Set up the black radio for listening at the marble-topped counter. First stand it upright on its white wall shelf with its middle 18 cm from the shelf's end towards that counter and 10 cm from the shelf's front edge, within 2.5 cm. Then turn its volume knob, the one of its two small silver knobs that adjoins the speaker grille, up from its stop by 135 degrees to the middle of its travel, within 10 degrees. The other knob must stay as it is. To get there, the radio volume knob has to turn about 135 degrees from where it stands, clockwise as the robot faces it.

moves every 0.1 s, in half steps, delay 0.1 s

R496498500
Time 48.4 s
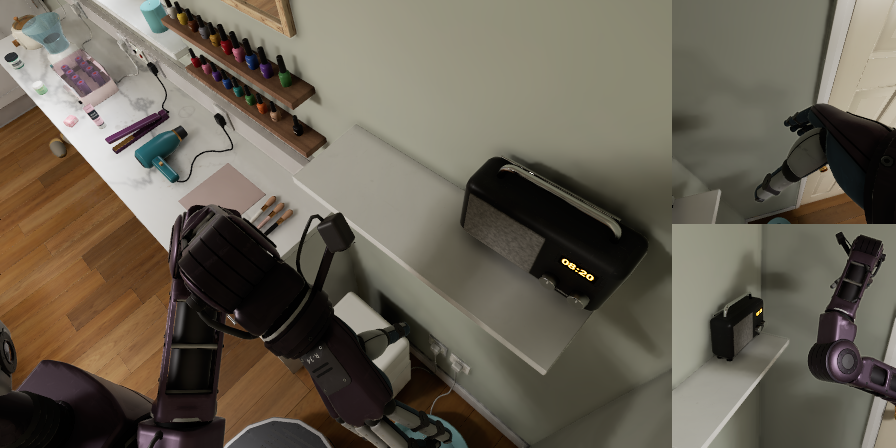C556 R504606277563576515523500403081t513490603i518589604m503590605r489590602l476588586e437622327

hold
Ri501500500r500491501l500498501
Rm501500500r500464495l502480506
Ri502500500m502500500r502446473l505455497
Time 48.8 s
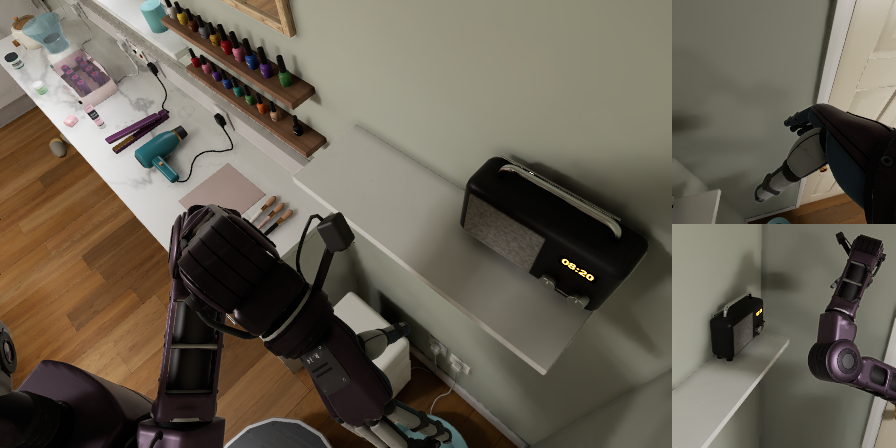C556 R504606277563576515523500403081t513490603i518589604m503590605r489588602l476587586e437622327

Rr502457456l506449473
Rl503468461
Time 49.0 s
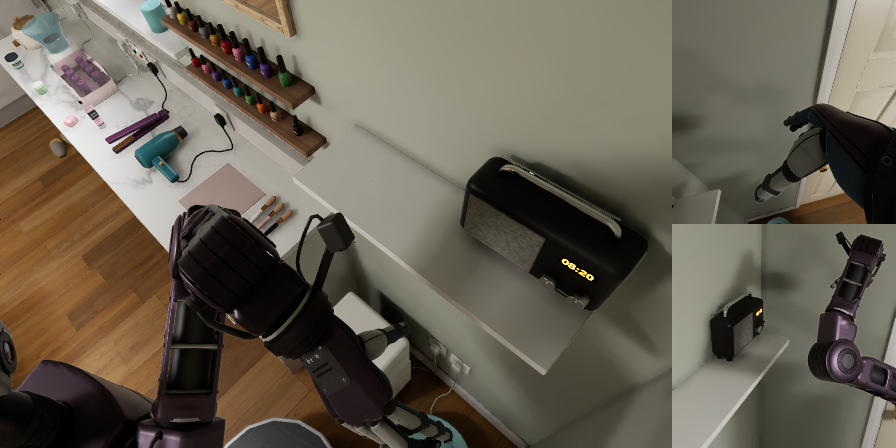C556 R504606277563576515523500403081t513490603i519589604m505590605r490543587l479554589e437622327

Rl502489471
Rl501499488
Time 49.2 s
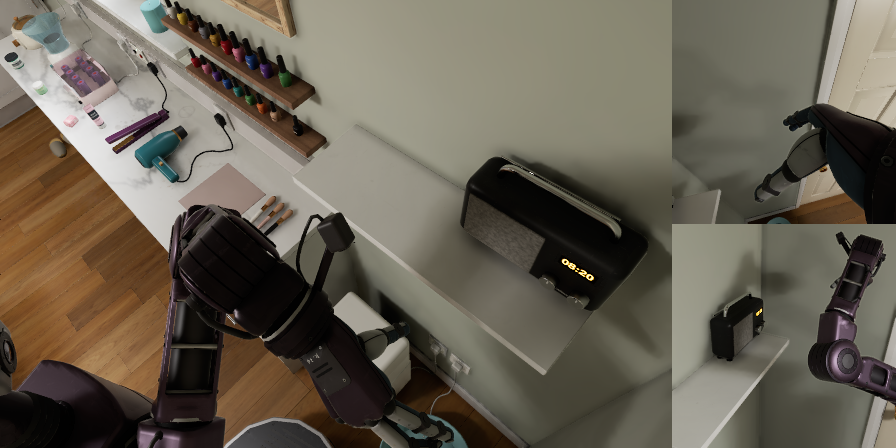C556 R504606277563576515523500403081t513490603i520589604m505590605r491533563l482533565e437622327

Rt500501500i500499500m500499500r500500496l501500495
R499502503498498496500t500512501i500485501m500488500l500501496
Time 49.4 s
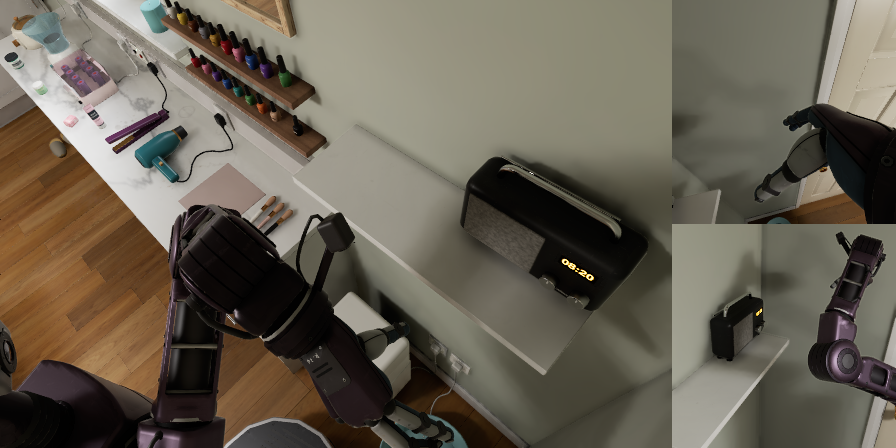C556 R504606277563576515523500403081t513489603i520589604m505590605r491533559l482532554e437622327

R503506507495496494500t500512501
R511514515490492487500t500514501i500487500m500488500e506540517
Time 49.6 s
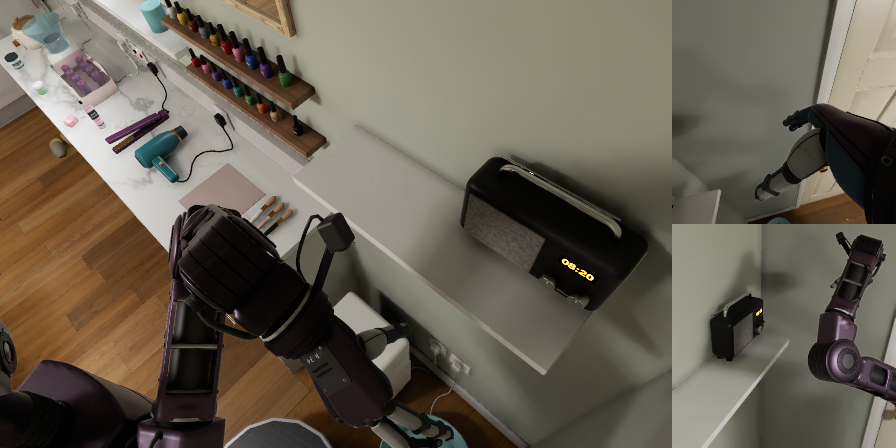C556 R504606277564575515524499403073t513496604i520580606m505583605r491533556l482533551e436623327

R520520524484486481500t500512500i500489500m500488500e513560523
R527526529480482476500t500513500i500488500m500488500e520576524
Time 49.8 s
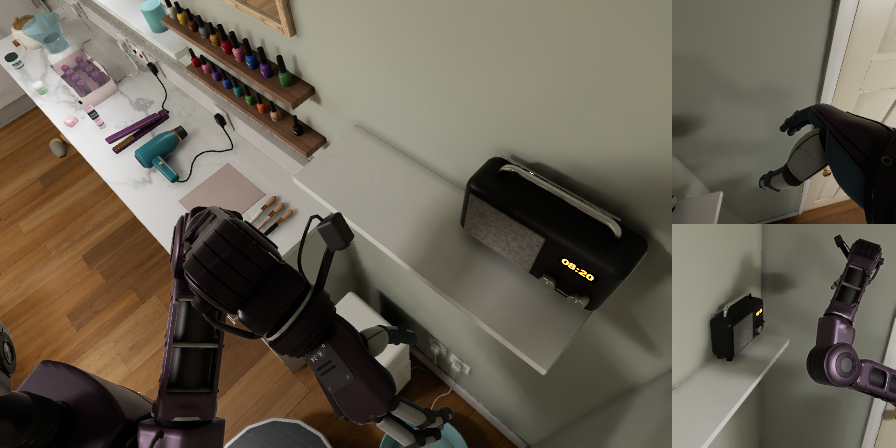C556 R505607278566574515526496404062t513502605i520574605m505578605r491533556l482533550e437625328

R530530532478480473500t500513500i500488500m500488500e524594524
R530532530478480471500t500511500i500490500m500488500e533604518
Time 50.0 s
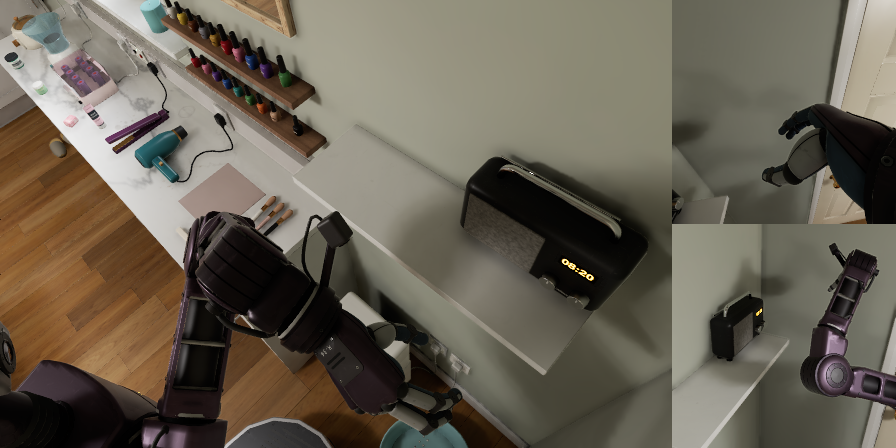C556 R508609281571569514531487406047t513509605i520567605m505570605r491533556l482533550e438632331

R530532530476480472500t500509500i500495500m500495500e535608510
R532532531476480472500t500503500i500497500m500495500e542610500
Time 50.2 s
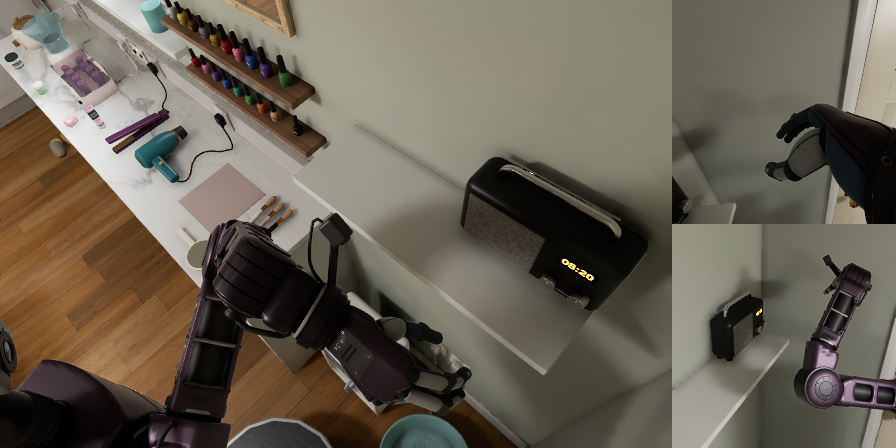C556 R512612284576563514536477409032t513517605i520560605m505563605r491533556l482533550e442642332

R532530531478480471500t500499500m500499500
R532530531478478471500t501507498i500494499m500494498r500501499l500500499e554616475
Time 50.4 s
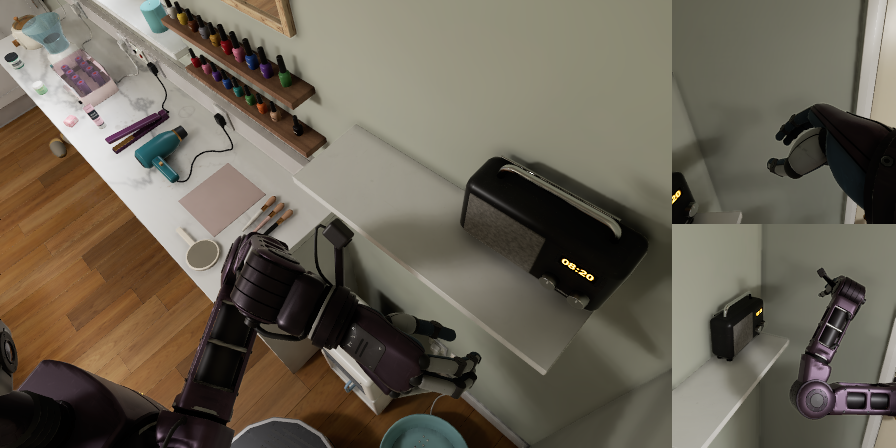C556 R516616288582555514539463416026t513520605i520558605m505559605r491533556l482533550e447658332

R530530530478478471500t500502500i500499500m500499500l501500500e567622458
R530530530477478473500t500510498i499496499m500496499r500500498l500500499e568624447
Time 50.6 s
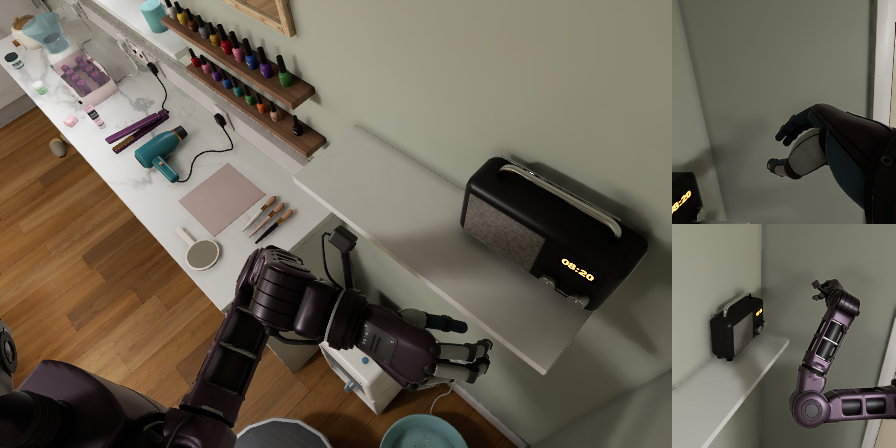C556 R519618290585550516541456420024t513521604i520556605m505558605r491534556l482533550e449664331

R532528531475476474500t499498501i500502501m500500501r500499500l500500501e555606442
R529524533476474476500i500502500r500500501e540586444
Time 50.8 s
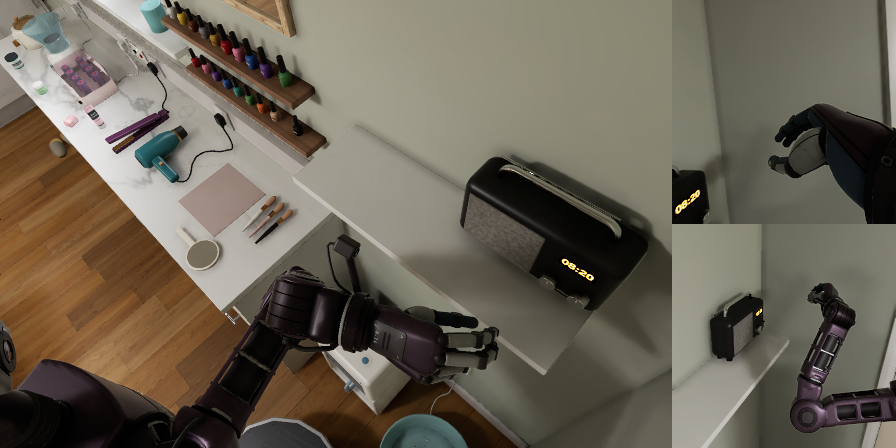C556 R523622294589542519542443429016t513526604i519554605m505556605r491534555l482533549e459681323

R527520534475472479500r500500501l500500501e534574445
R524518533476470480500t500498500e536562439
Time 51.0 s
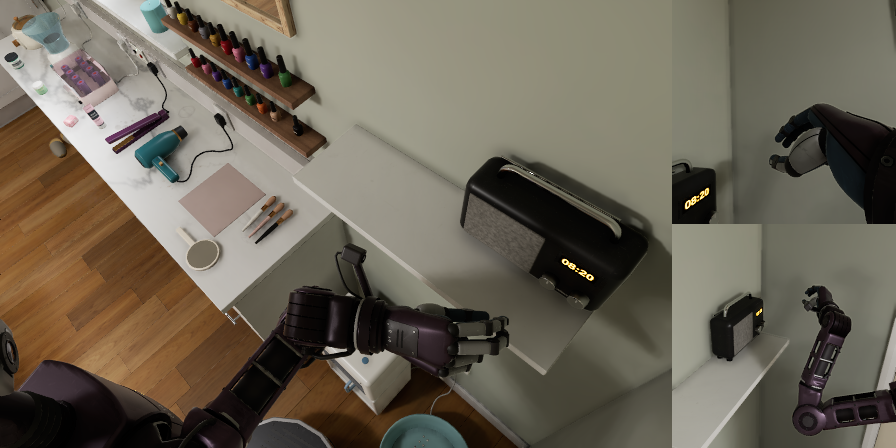C556 R526624297590538522543436436019t512524604i520555605m505556605r491533555l482533550e461685320

R524514533475470483500
R524512533474470486500
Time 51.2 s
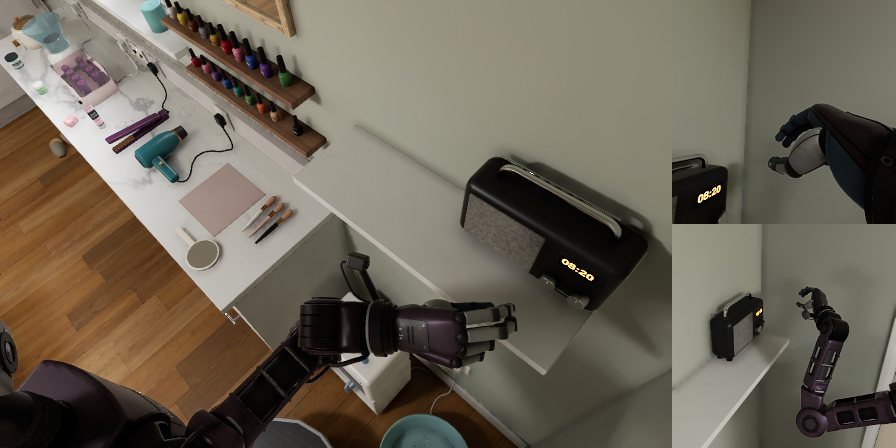C556 R529625300590534528544428446022t512522605i520556605m505556605r491534556l482533550e464692315

R522510534473470488500
R518506534473470490500
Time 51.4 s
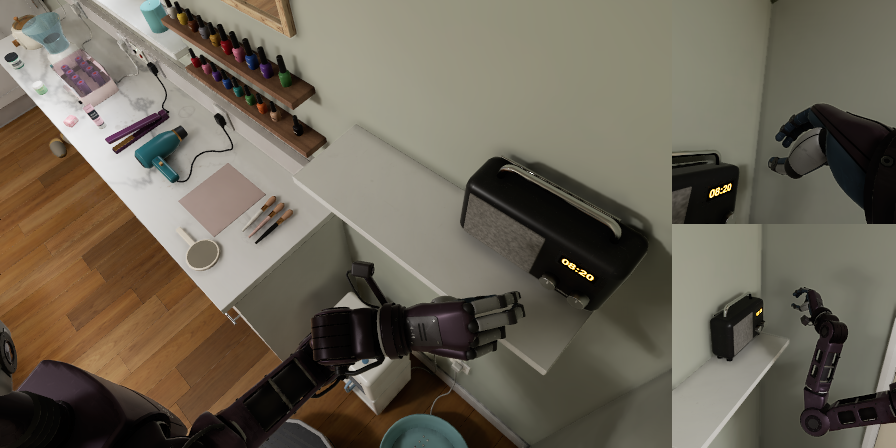C556 R531627304588532534545421458022t512522604i520556605m505556605r491534556l482533550e467696310

R515502533472468493500
R515498533471468496500
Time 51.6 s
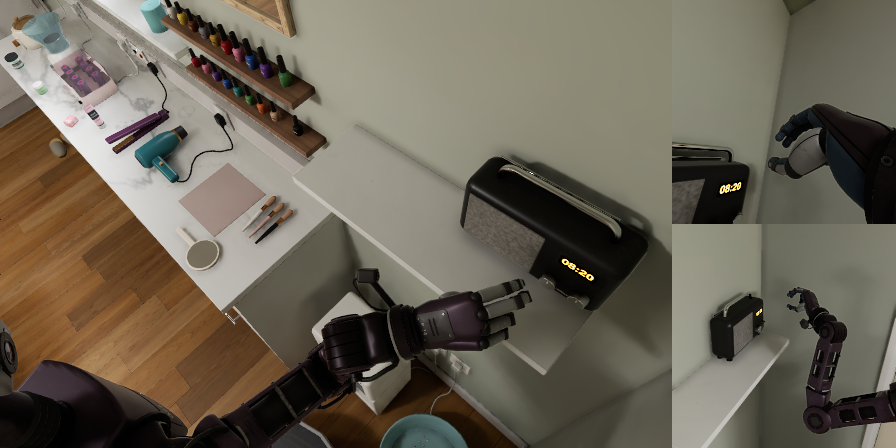C556 R534628307586533540546416470022t512522604i520556605m505556605r491534556l482533550e470698305

R514496531472470497500
R512494532472470497500
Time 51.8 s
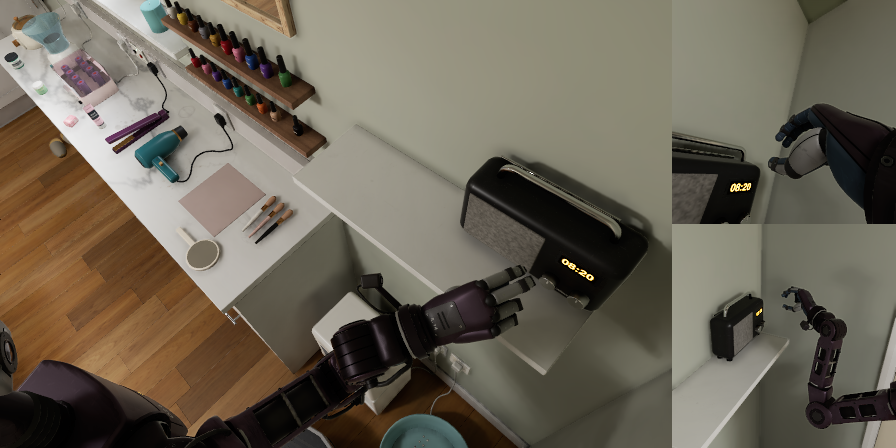C556 R536628312581537547547413487022t512522604i520556605m505556605r491534556l482533550e477697299

R511492533472468497500
R511492533472468497500
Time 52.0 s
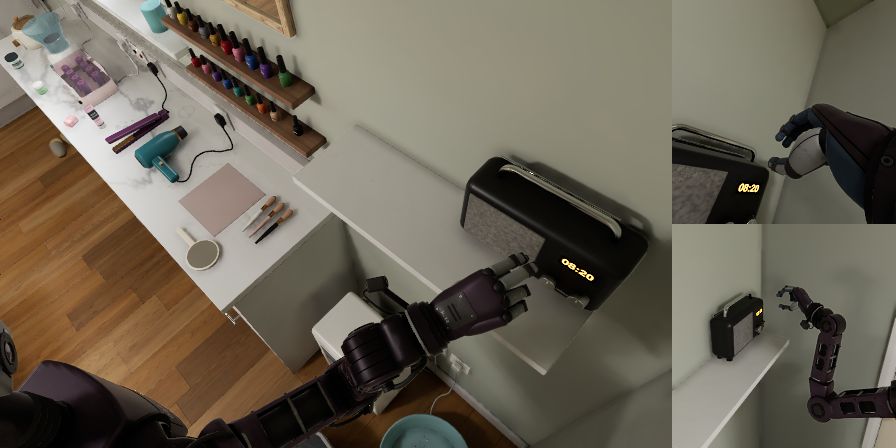C556 R537628315576541551547412500022t512522604i520556605m505556605r491534556l482533550e481695295

R510492531472468497500e542472458
R510492531474470497500e545472446
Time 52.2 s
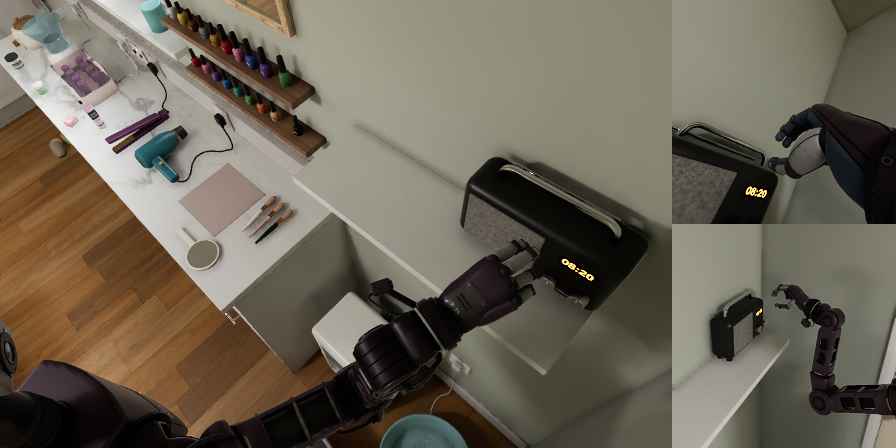C556 R539627318571545555546412514022t512522604i520556605m505556605r491534556l482533550e485692292

R510492531477472498500e546470437
R508494523481478498500e538472443
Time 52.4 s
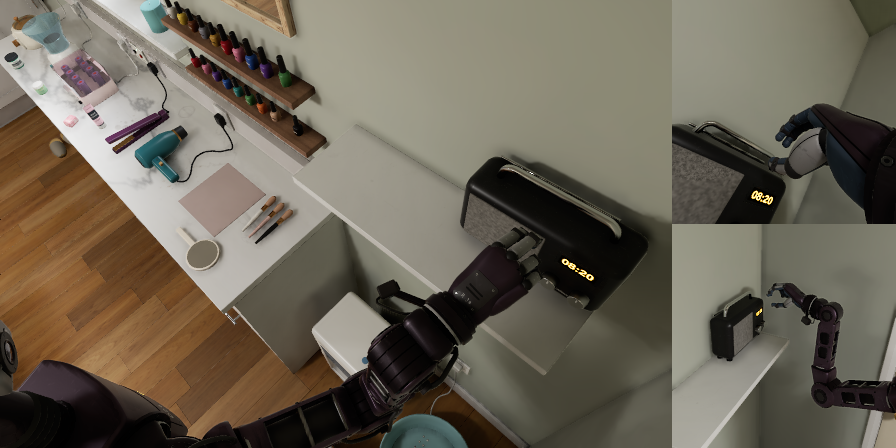C556 R539627321567549557544413523022t512522604i520556605m505556605r491534556l482533550e487691289

R505496515486482498500e526478457
R500498509493490499500e513490476
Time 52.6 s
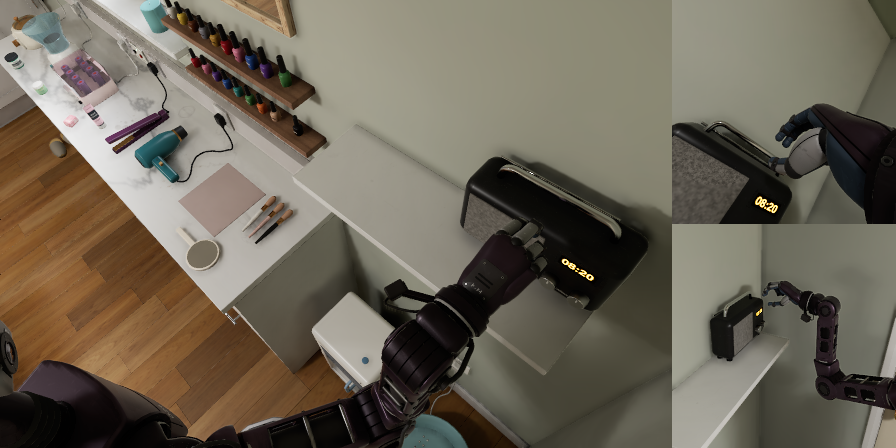C556 R541626324562552558541415533022t512522604i520556605m505556605r491534556l482533550e491688283

R496496506497496499500
hold
